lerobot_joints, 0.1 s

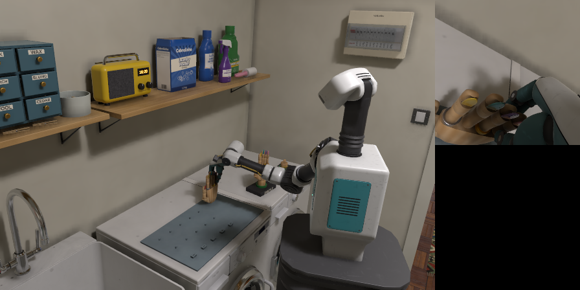R joints 22 43 76 23 -66 27, 511 -587 969, 3 -1 -100, 82 -57 3, 9, tips 16 35 125, 24 59 125, 6 59 125, -10 43 56, -22 42 51. Torso joints 430. Base. Camera 141 981 1761, 21 -91 -35, -97 -24 3
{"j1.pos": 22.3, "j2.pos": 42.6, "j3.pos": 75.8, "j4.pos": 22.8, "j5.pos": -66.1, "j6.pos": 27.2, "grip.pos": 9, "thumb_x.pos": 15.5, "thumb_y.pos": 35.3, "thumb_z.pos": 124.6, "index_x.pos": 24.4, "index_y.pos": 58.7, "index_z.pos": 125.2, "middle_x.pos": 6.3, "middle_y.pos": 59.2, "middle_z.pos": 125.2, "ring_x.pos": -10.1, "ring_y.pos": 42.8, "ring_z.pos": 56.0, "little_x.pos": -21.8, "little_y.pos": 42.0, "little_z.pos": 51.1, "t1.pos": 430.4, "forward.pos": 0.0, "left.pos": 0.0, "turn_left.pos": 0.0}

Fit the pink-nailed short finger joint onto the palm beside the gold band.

{"j1.pos": 22.1, "j2.pos": 42.6, "j3.pos": 75.9, "j4.pos": 22.8, "j5.pos": -66.1, "j6.pos": 27.2, "grip.pos": 0, "thumb_x.pos": 16.0, "thumb_y.pos": 38.3, "thumb_z.pos": 123.6, "index_x.pos": 23.9, "index_y.pos": 56.2, "index_z.pos": 124.7, "middle_x.pos": 6.3, "middle_y.pos": 56.7, "middle_z.pos": 124.2, "ring_x.pos": -10.3, "ring_y.pos": 43.0, "ring_z.pos": 55.6, "little_x.pos": -21.2, "little_y.pos": 41.1, "little_z.pos": 51.8, "t1.pos": 430.3, "forward.pos": 0.0, "left.pos": -0.1, "turn_left.pos": 0.0}
